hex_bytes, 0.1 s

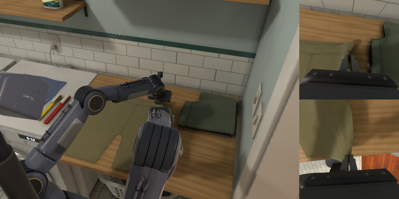R 41 819 623, 5 100 -2, 95 -5 -30, 3. L 63 853 1012, 20 85 49, 95 -5 -30, 8. Base. Camera 927, 0 64 77, 100 1 0

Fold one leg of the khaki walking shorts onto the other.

8007C57727EC806801F258307DD7B67F98037FBEEF800800800
